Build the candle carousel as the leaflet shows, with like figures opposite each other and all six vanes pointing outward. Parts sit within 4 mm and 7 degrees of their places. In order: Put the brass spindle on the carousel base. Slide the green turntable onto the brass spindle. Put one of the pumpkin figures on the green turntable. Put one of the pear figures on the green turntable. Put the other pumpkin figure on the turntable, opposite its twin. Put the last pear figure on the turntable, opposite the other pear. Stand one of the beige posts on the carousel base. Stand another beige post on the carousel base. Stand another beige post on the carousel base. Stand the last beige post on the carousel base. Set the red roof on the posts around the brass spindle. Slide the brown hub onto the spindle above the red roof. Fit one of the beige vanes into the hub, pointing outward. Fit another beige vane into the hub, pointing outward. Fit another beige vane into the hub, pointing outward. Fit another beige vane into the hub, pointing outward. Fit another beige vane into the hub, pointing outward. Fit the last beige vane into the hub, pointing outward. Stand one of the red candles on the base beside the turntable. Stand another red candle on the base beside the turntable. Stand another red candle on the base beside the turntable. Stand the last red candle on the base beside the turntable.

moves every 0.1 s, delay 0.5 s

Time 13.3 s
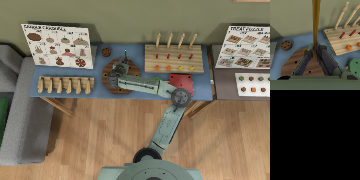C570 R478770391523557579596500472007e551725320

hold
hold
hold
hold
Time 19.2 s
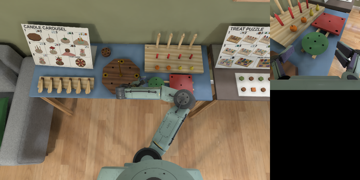C570 R522793362572557540548500412119e558722316

R513510507
R510508505
R507506503
R504503502
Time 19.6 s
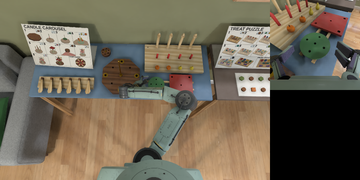C570 R528797365572557539548500412119e562725314

hold
hold
R500500500
hold
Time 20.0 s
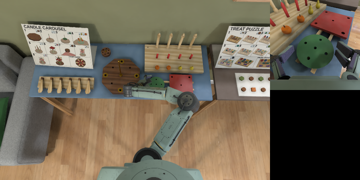C570 R533801367572557539548500412119e564726313

R500500500500500500482
hold
R500499500
hold
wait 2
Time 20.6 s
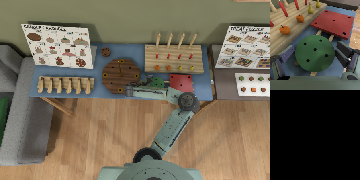C570 R533802368572557539548500412119e564726313

hold
hold
hold
hold
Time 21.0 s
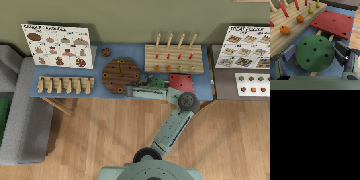C570 R533802368572557539548500412112e564726313

hold
R500496500
R500491500
R500485500
R499479500e500485494
R495470501499497500500e500478490
R490461504500492500500e501473486
R482454507500482500500e509479480
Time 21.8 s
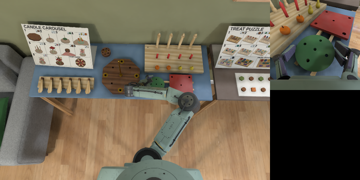C570 R533800368572557539548500412111e564725312

R475451509500474500500e519487475
R471453511500468500500e526503475
R470456512500467500500e530517478
R469459512501467500500e528518478
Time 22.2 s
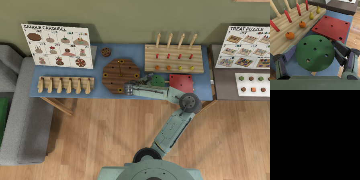C570 R532790368571557541551500414111e564717308

R467460512501466500500e525524482
R465460513501466500500e521520484
R465463513500467501500e515515487
R462464513501466501500e510512491
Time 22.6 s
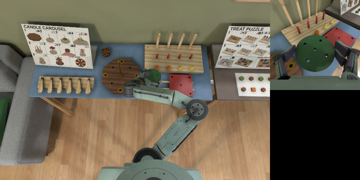C570 R521770372550558564579499439111e574717299

R460467512501466501500
R454474512501466501500
R450484512500469501500
R449494511500476501500
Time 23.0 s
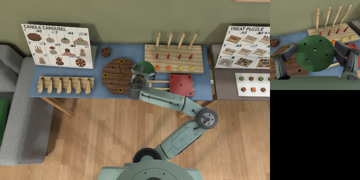C570 R507754377514558580599499483111e582724292

R455501508500485501500e483504524
R467504504
R481504502500497500500
R491503501
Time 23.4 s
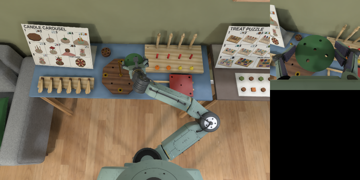C570 R489741381475558578595499531111e582729296

hold
hold
hold
R500501500
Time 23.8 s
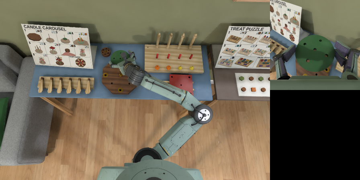C570 R473741384461558572588500548111e576729303

hold
hold
hold
R500505500501500501500
R500509500
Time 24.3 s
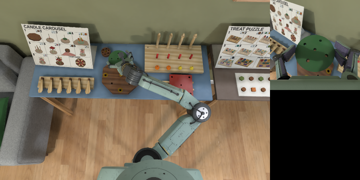C570 R472742384460558571587500549111e575729304

R500510500
R500507500
R500506500
R500505500
R500503500
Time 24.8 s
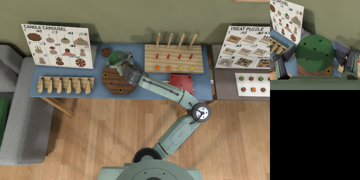C570 R472743384460557572587500549111e576731304

hold
hold
R500507500
R500515500
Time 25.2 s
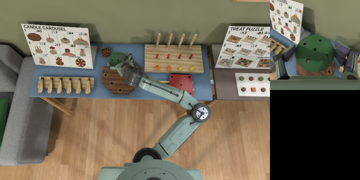C570 R471746384460557572587500549111e576733304

R500526500
R500534500
R500538500e503519500
R500539500e502519500
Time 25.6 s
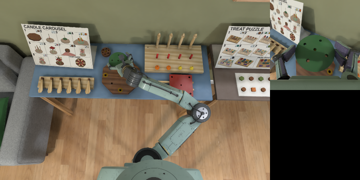C570 R471747384460557572587500549111e576733304

R500539500
R500539499
R500539499
R500539500
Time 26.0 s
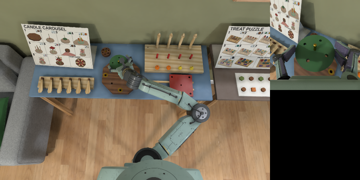C570 R471759384460557572587500549111e578741304

R500539500
R500536500
R500529499
R500519500
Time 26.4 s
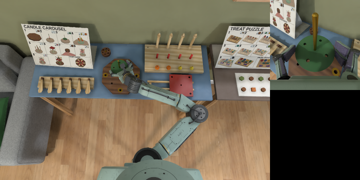C570 R471775384460557572587500549111e579750304

R500511500
R500506500500500500514
R500503500
hold
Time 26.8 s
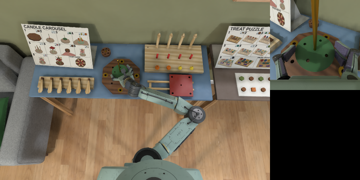C570 R471791384460557572587500549111e579761303

hold
hold
hold
R502497496
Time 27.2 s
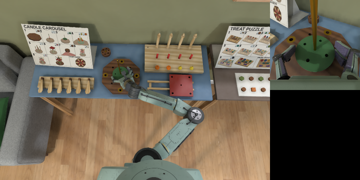C570 R471795384460557572587500549114e579763303

R505493492
R507489487
R509488484
R512487485499501500500
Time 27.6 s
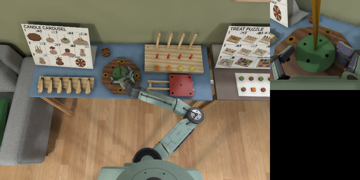C570 R471796384460557572587500549120e579763303

R517488489498502502500
R526490498492507508500
R535492505484513515460
R537494509478519520460
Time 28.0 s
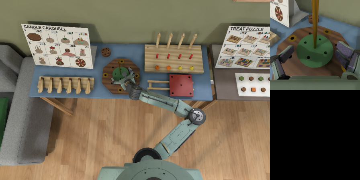C570 R474792380460557572587500549120e582760299

R534496510474524523460
R532498510472528523460
R532498510471530522460
R534498511471532521460
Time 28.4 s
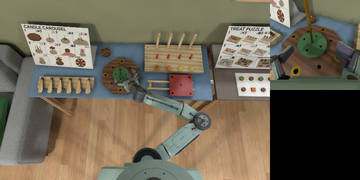C570 R483788377461560570590511541120e588758292

R533498511472533519460e498494505
R533499511472535518463e496490508
R533499511472536516500e495486510
R533499510473536513500
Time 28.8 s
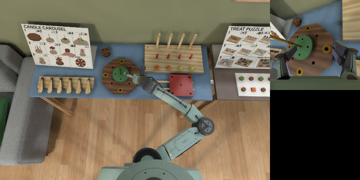C570 R497786381463572558587548496098e589759290

R534498510473538512500
R534498511474539510500
R533499511476537507500
R536499512480533504500
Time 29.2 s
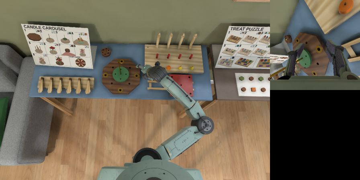C570 R511785386466584543555555437061e587756293

R536499511484526503500e492482510
R528499509491514501500e495487505
R517499505497506500500
R507500503
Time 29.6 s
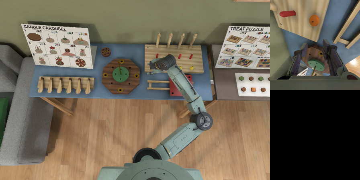C570 R525785391470592525503528404047e583751298

R503500501
R501500501
hold
hold
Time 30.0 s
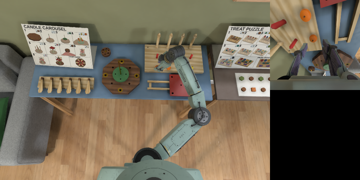C570 R538784395473595515472507404047e581746301

hold
hold
R498507501
R497513502
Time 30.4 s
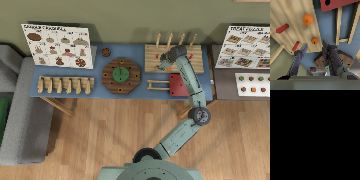C570 R539784395473595516471508405047e581746301

R495519503
R494521504
R494519503
R495516503e498506503
R497510502e499500502
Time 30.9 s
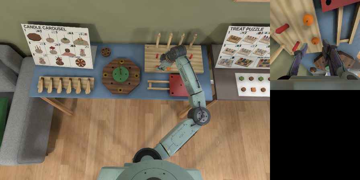C570 R539787396473595516471508405047e581748301

R499506501500500500475
hold
R500499500
hold
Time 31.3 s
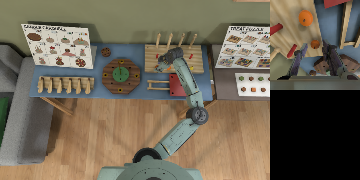C570 R536795397473595516471508405047e580752303

hold
hold
R500496500
R500492500
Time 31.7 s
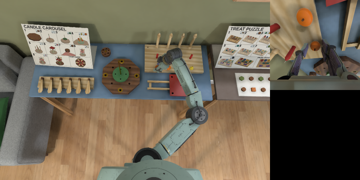C570 R536796397473595516471508405035e580752303

R499487499
R496485499
R486484496
R474484494500497500500
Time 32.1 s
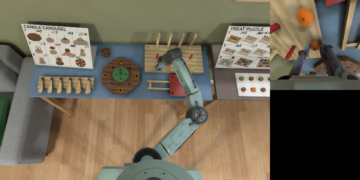C570 R536795398473595516471508405030e580752303

R460485490500488499500e491492510
R449487488499478500500e484493517
R442489486499470500500e479495521
R441492486500465500500e474498525
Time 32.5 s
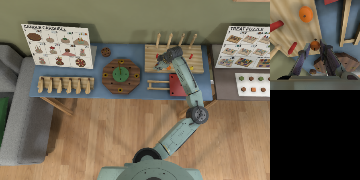C570 R534789397473595516471508405030e579749303

R442493486500464500500e472498524
R443496486500466501500e470499524
R449499488500476501500e474500519
R458502490500487500500
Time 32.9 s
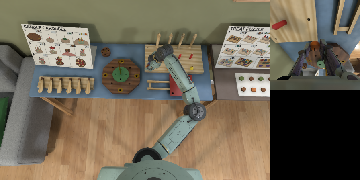C570 R514784392471595508499508400030e573746309

R472502493500495500500
R485501496
R493501498
R497501500
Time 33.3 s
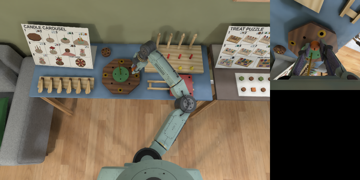C570 R491782386470595494543508410030e561746319

hold
R500500500
hold
hold
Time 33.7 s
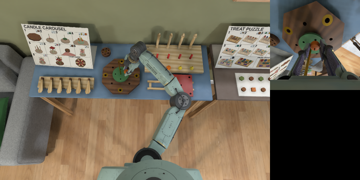C570 R482783383470595493547508412030e558746321

hold
R500505500500500501500
R500509500500500502500
R500510501
R500507500
R500505500
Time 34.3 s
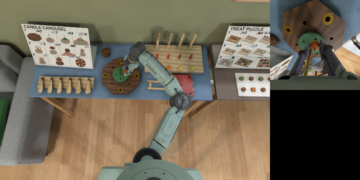C570 R482783383470595493547508412030e558746321

R500504500
R500503500
hold
hold
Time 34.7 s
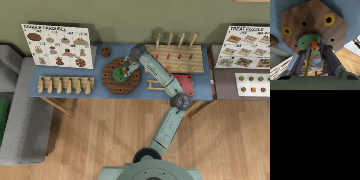C570 R482786383468595493547509412030e558749321

hold
R500501500
R500503500
R500504500
